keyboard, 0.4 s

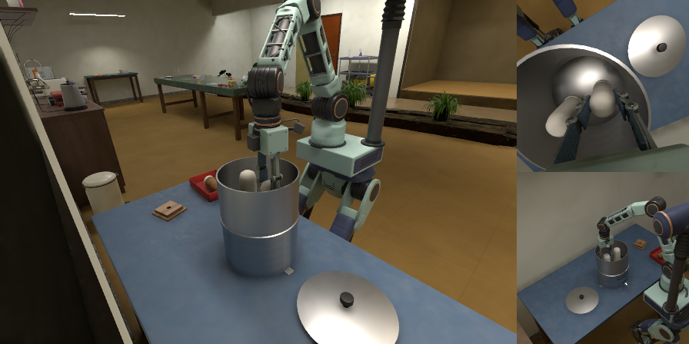R 16 350 608, 1 100 0, 48 0 -88, 49. Base. Camera 593, -2 43 90, 100 4 0

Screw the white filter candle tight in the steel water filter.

> s1 e52 x10
